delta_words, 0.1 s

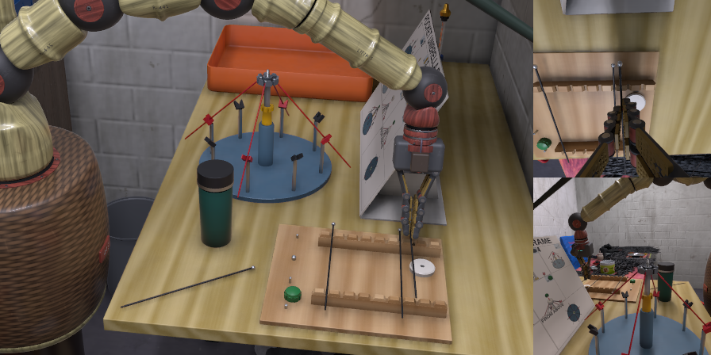R 307 885 1268, -1 97 -23, 100 -1 -10, 2. Camera 1831, 1 52 85, 100 -2 0

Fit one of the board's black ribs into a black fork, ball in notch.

R left 31 up 30 away 34 tipaway 5 ccw 4 close 2
